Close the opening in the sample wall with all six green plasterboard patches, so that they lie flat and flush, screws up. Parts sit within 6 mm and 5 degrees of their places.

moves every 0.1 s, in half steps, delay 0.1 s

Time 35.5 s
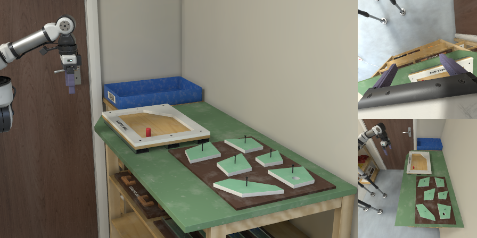C518 R401623714500600499471501596110e321604698

hold
B503500500
B512500500
B523500500
B535500500
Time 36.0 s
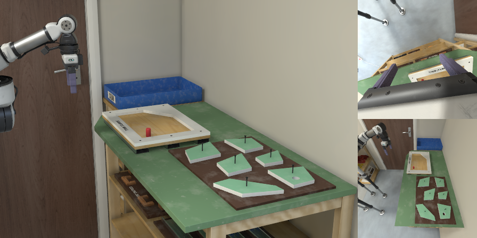C518 R404623715501600499471501596110e323604699

B545500501
B553500501
B559500501
B563500501
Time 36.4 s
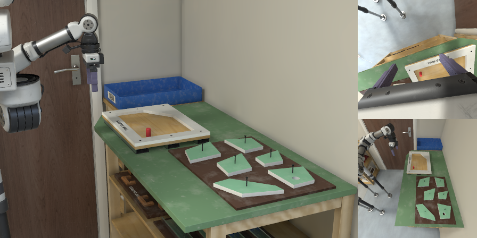C518 R424623721500600499471501596110e340604704

B565500501
B565500500
B563500500
B558500501
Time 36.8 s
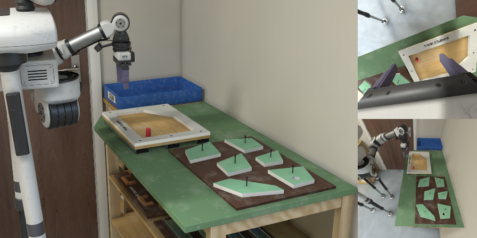C518 R451623730500600499471501596110e367604712

B551500501
B543500501
B534500500
B523500500
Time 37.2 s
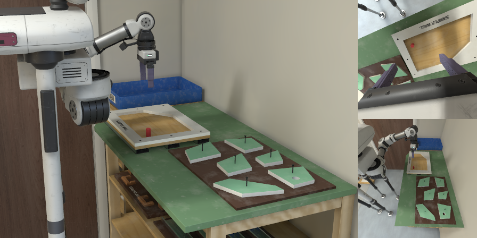C518 R471623736500600499471501596110e389604719

B512500500
hold
hold
hold
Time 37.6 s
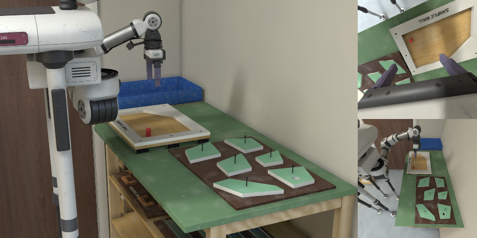C518 R476623738500600499471501596110e396604721

hold
hold
hold
R502500496
R513504481e498482496
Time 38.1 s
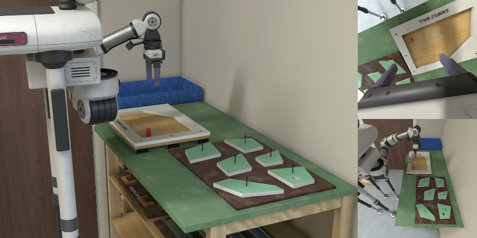C518 R476623738500600499471501596110e395604721

R526510462500498500484e497458490
R539516440500490500500e501438486
R550518425500482500468e516446493
R557520417500474500500e532460504
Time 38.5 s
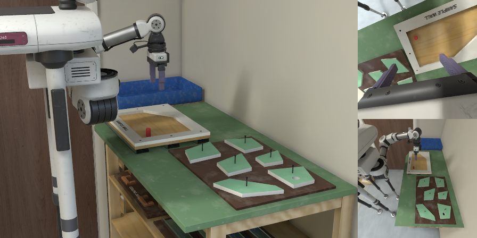C518 R481625730500600499467501595110e395596719

R559522414500468498460e545470509
R559522412500466498468e549466509
R559522412498464498467e554462507
R559520412498464498500e565466508
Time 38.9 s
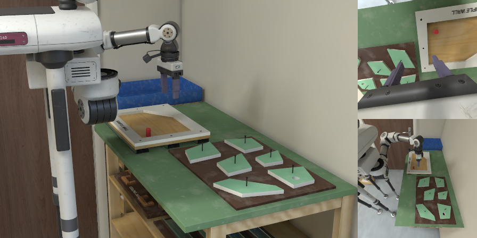C518 R493630711500600500447500585066e404588721

R559520412500464498480e577492520
R559522412500464498500e592514527
R559522412498464498491e597512520
R559522412498462498500e603510514
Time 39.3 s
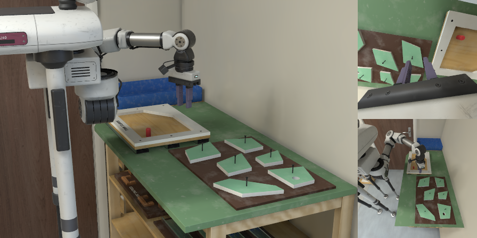C518 R506635692500600500426500567031e421585724

R559522412500462500500e607508508
R559522412500464500500e610512502
R559522414498464498500e608510492
R557520415498462498500e605500480
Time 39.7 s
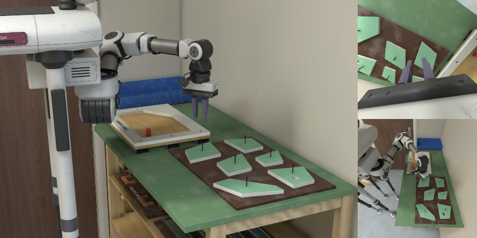C518 R519640673500600500410500544024e445586726

R557520415500462498500e609512476
R557522413500464498500e608512468
R557526413498464500500
R557528415500464500500
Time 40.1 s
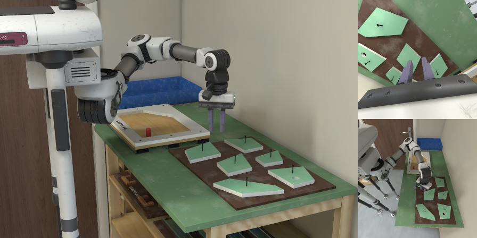C518 R531644654500600500401500517024e469588720

R557530417500464498500e597524448
R557534417500466498500e593538448
R553542421498470500500
R548546429498480498500
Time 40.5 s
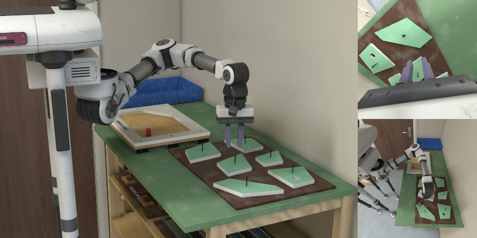C518 R544651635499600500400500490024e491591709

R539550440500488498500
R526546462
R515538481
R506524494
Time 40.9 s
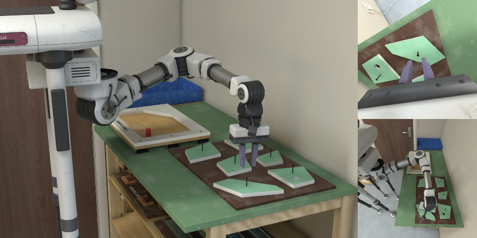C518 R552661622499600501402499479024e503595698

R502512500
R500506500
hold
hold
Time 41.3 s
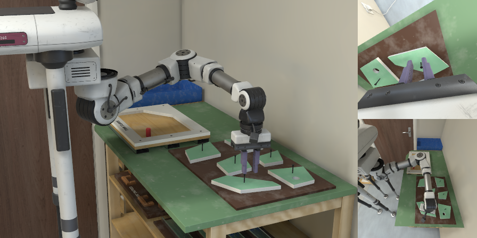C518 R553665621500600500402500479024e504597698

hold
R495498516
R490498533
R488510539
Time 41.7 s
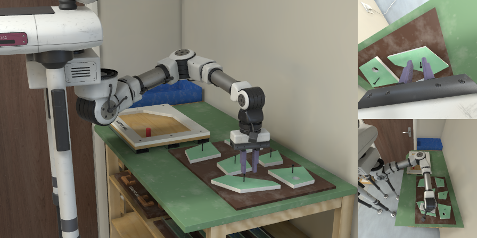C518 R552665624500600500402500479024e504597699

R490526533498498500500
R495536518
R498538506500500500500
R498530500
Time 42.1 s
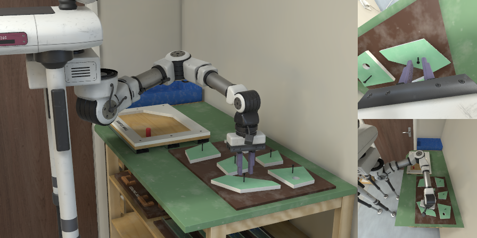C518 R551671630500600499402500479024e499599704

R500518500
R500508500
hold
hold
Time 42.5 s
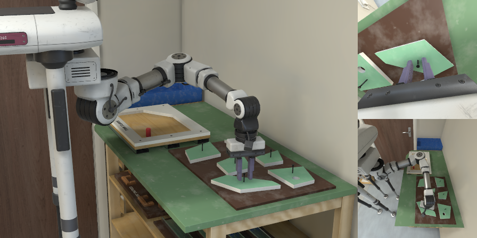C518 R551674630500600500402500479024e500601704

R500500500500500500476
hold
hold
hold
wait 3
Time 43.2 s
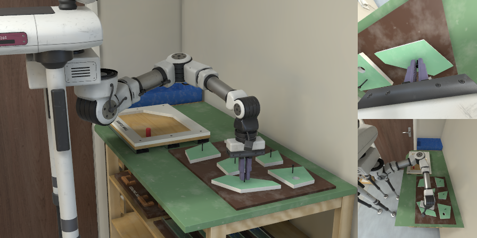C518 R551674630500600500402500479006e500602704

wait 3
R500478500
R500454502
R495430510
R488418527
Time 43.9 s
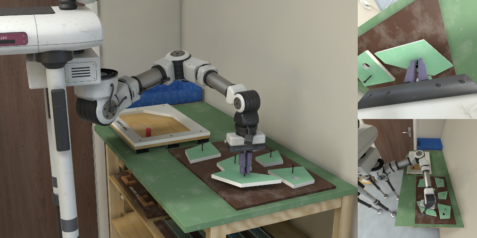C518 R550668630500600500402500479006e499599704

R473430556
R459454581500502500500
R451476595
R450492599500504500500
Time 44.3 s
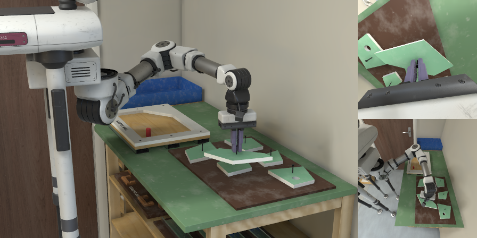C518 R544655643501600499402501480006e487592712

R450498599
R450500599500504502500
R450500599502504502500
R450500599502504502500
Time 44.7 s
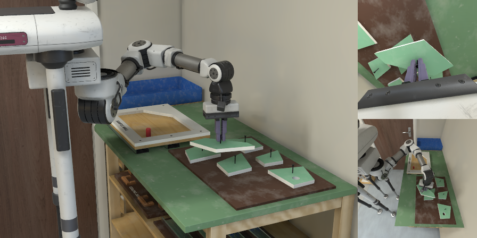C518 R533654665501600499401500483006e466593724

R450500599500504502500
R450500599500504500500
R450498599502504500500
R450498599502504502500
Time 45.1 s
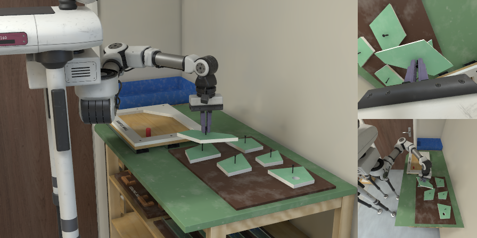C518 R521654687501600499401501486006e443597729

R450500599500504502500
R450500601500504500500
R450500599502504500500
R448500599
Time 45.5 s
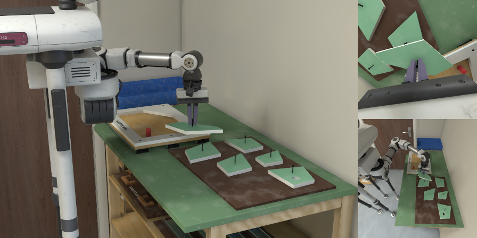C518 R510654709501600499401501489006e424600729

R450500599500504502500
R450500599500504502500
R450500599502504500500e455516489
R448500599502504500500e463518490
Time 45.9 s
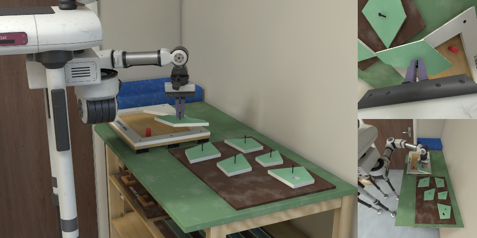C518 R499654731500600499400500492006e410603727

R450498599500504502500
R450500599500504502500
R450500599502504500500
R450500599502504500500
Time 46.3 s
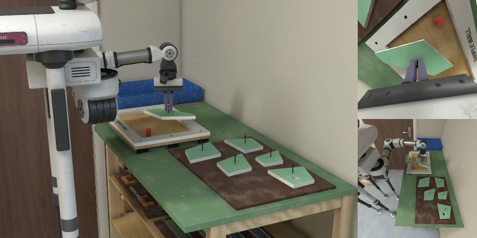C518 R488654753500600499400500496006e403606725

R450500599
R450500599500502500500
R452504597
R455512591502502502500
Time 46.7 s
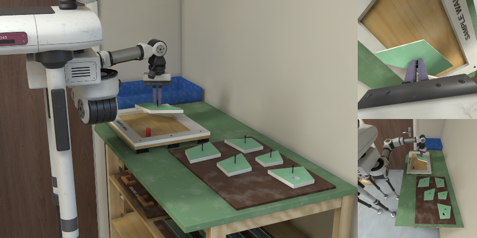C518 R477654775501600499400501498006e402607724

R464524574
R475532554
R488530529
R497524510
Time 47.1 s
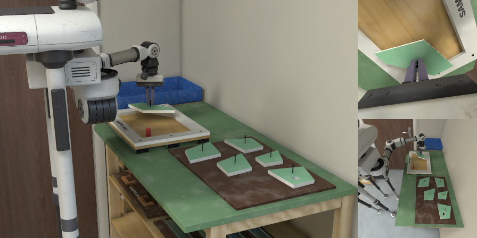C518 R470660789500600500400500499006e405610726

R500514502
R502508500
R502504500
hold
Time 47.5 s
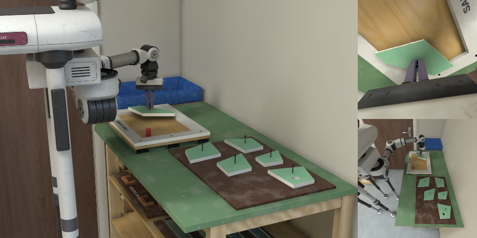C518 R469663790500600500400500499006e405611726

R500500500
hold
R500500500
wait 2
R504502504
R506504508500498500500
R506506508
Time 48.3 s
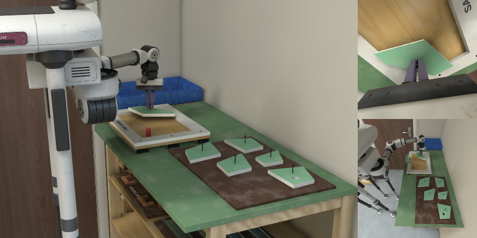C518 R470663790500600500400500498006e405612726

R502508502
R500510500
R500512500
R502512504
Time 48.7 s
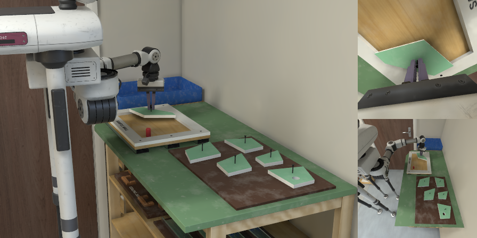C518 R471665791500600500400500498006e406613727

R502510506
R502508504
R502506500
hold
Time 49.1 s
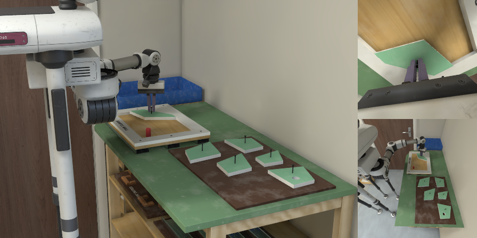C518 R471668792500600500400500498006e407614727

hold
hold
R500502500500500500518
hold
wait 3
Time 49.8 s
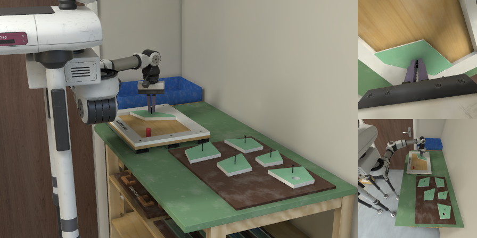C518 R471668792500600500400500498012e407614727

hold
R500486500
R500464500
R515448489
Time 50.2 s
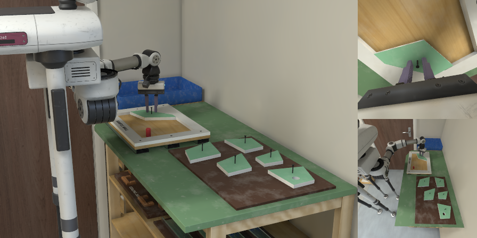C518 R471667792500600500400500498024e407614727

R542448465
R567462446
R578480437500498500500
R584492433
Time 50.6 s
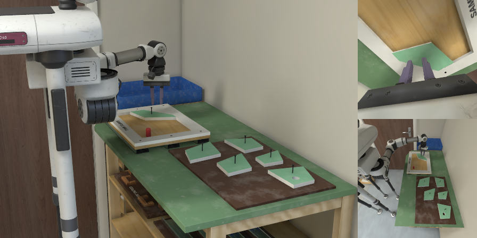C518 R479657785500600501400500498024e409608727

R586498431498498500500
R586500431498496500500
R584500431
R584500431500498498500
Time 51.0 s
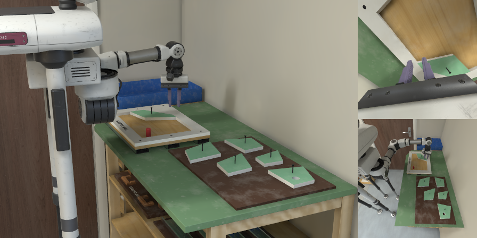C518 R498656770500600500400500495024e417607729

R586500431500498498500
R586500431500496500500
R586500431
R586500431500498498500e566504502
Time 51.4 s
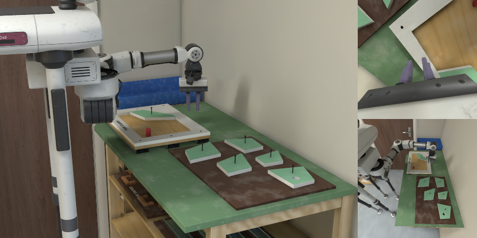C518 R517656755500600500400500493024e429606731

R586500433500498498500e572506500
R584502433500498500500
R584502431500496500500
R586504431
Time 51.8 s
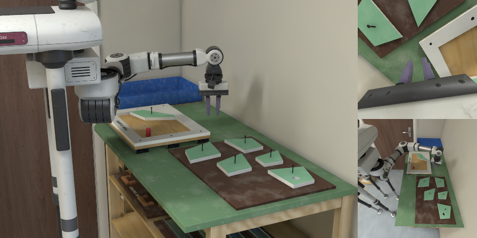C518 R535656740500600500400500491024e445606731

R586506431500498498500
R582514433
R575522440
R559526452500498500500
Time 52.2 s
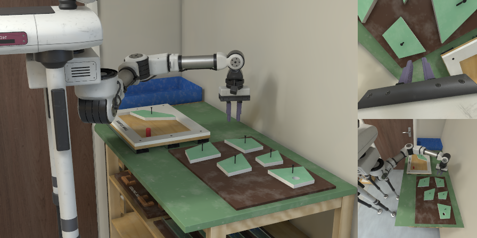C518 R554658725500600500401500489024e463607727

R536528470
R517526485
R506518496
R502510500
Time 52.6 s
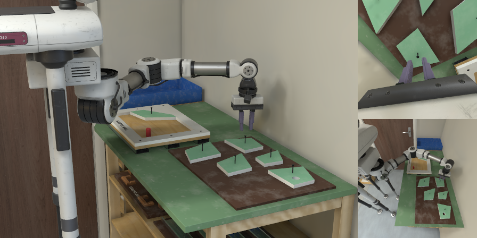C518 R563664717500600500401500488024e473609724

hold
R500500500
hold
hold
R496514494
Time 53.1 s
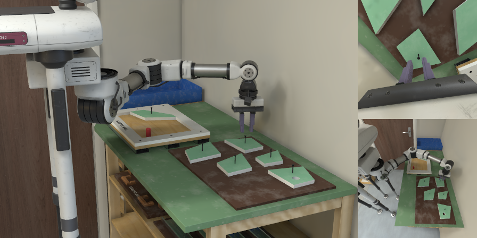C518 R563665717500600500401500489024e473610724

R493528490
R496534494
R498532500
R498526500
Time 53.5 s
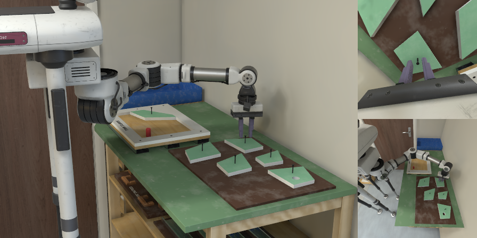C518 R562671716500600500401500488024e472612725

R500516500
hold
hold
R500500500500502498476
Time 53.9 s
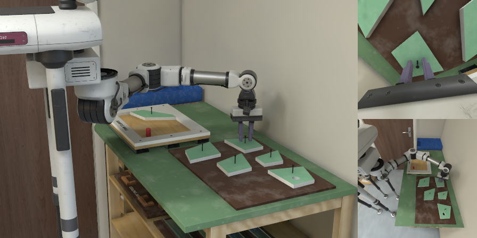C518 R562674716500600500401500488024e472614725

hold
R500500500500500500500
hold
hold
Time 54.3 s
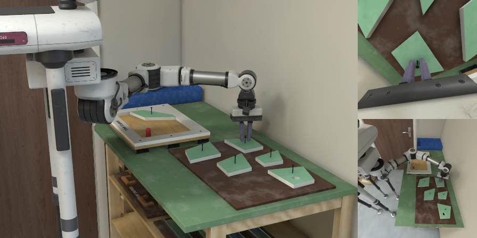C518 R562674716500600500401500489008e471614725

hold
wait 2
R500480500
R498458500
R490434505500498500500
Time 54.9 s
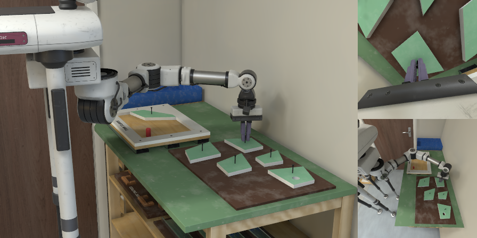C518 R562673716500600500401500489006e471613725

R479422509500494500500
R459430518500476500500
R436452528500458500500
R426472530498446500500
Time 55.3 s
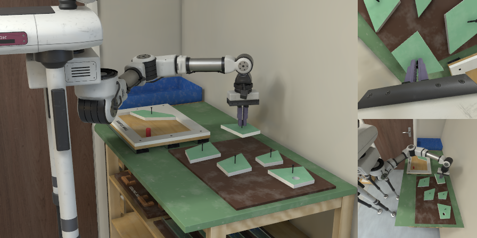C518 R557658718501600500402501481006e466606726

R426486530498442500500
R426496530500440500500
R426498532500440500500
R426498532500440500500
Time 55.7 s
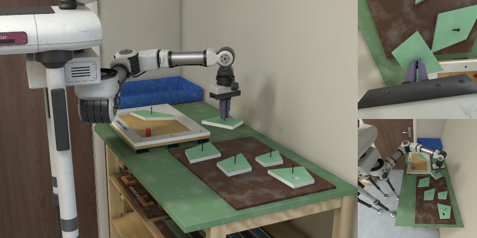C518 R541654725501600500419501442006e450602730

R426500530500440500500
R426500530498440500500
R424498531498440500500
R424498531500440502500
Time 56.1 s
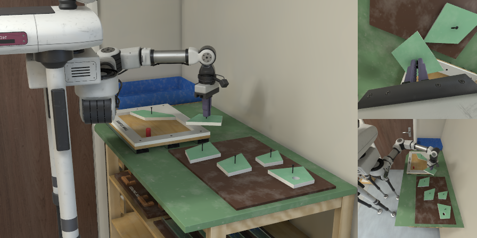C518 R524654732501600500453500412006e433601730

R424502533500442502500
R422508533500454500500
R422516533500468500500
R437526526500482500500
